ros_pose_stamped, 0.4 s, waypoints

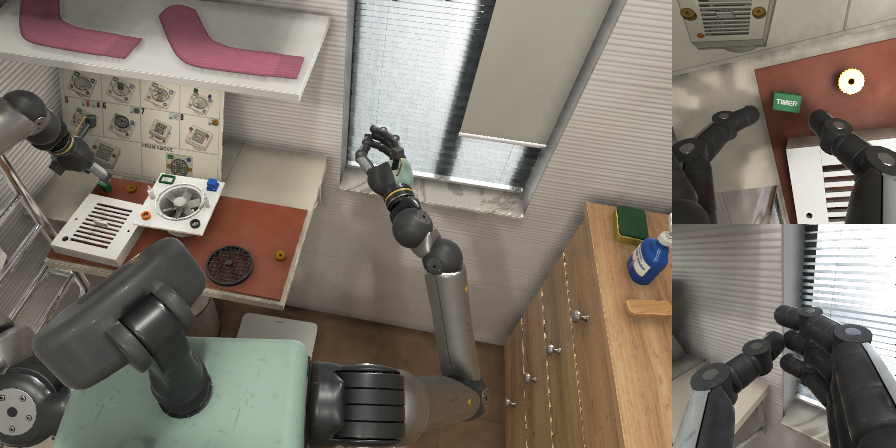R 635 -260 230, 95 30 10, 30 -95 8, 0, tips 0 -8 144, 23 2 146, 0 6 148, -23 2 146. L 662 393 72, 35 -4 -93, -43 -89 -12, 39, tips 0 29 144, 23 -103 129, 0 -28 146, -23 -101 131. Base. Camera -184 -181 944, 63 -1 -77, 2 -100 2
right_pose: {position: {x: 0.6353, y: -0.2601, z: 0.2304}, orientation: {x: -0.659, y: -0.129, z: -0.736, w: 0.087}}
right_gripper: {position: 0.0000}
right_thumb: {thumb_x: 0.0000, thumb_y: -0.0079, thumb_z: 0.1445}
right_index: {index_x: 0.0230, index_y: 0.0022, index_z: 0.1457}
right_middle: {middle_x: 0.0000, middle_y: 0.0064, middle_z: 0.1477}
right_ring: {ring_x: -0.0230, ring_y: 0.0022, ring_z: 0.1457}
left_pose: {position: {x: 0.6620, y: 0.3931, z: 0.0717}, orientation: {x: -0.956, y: 0.232, z: -0.180, w: 0.022}}
left_gripper: {position: 0.0392}
left_thumb: {thumb_x: 0.0000, thumb_y: 0.0293, thumb_z: 0.1444}
left_index: {index_x: 0.0230, index_y: -0.1026, index_z: 0.1291}
left_middle: {middle_x: 0.0000, middle_y: -0.0276, middle_z: 0.1463}
left_ring: {ring_x: -0.0230, ring_y: -0.1007, ring_z: 0.1309}
base: {forward: 0.0000, left: 0.0000, turn_left: 0.000}

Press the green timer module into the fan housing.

right_pose: {position: {x: 0.6353, y: -0.2602, z: 0.2304}, orientation: {x: -0.658, y: -0.129, z: -0.737, w: 0.087}}
right_thumb: {thumb_x: 0.0000, thumb_y: -0.0052, thumb_z: 0.1436}
right_index: {index_x: 0.0230, index_y: 0.0019, index_z: 0.1456}
right_middle: {middle_x: 0.0000, middle_y: 0.0033, middle_z: 0.1462}
right_ring: {ring_x: -0.0230, ring_y: 0.0019, ring_z: 0.1456}
left_pose: {position: {x: 0.6689, y: 0.3904, z: 0.0518}, orientation: {x: -0.956, y: 0.232, z: -0.179, w: 0.022}}
left_gripper: {position: 0.0398}
left_thumb: {thumb_x: 0.0000, thumb_y: 0.0297, thumb_z: 0.1443}
left_index: {index_x: 0.0230, index_y: -0.1028, index_z: 0.1295}
left_middle: {middle_x: 0.0000, middle_y: -0.0278, middle_z: 0.1464}
left_ring: {ring_x: -0.0230, ring_y: -0.1029, ring_z: 0.1288}
base: {forward: 0.0001, left: 0.0000, turn_left: 0.000}
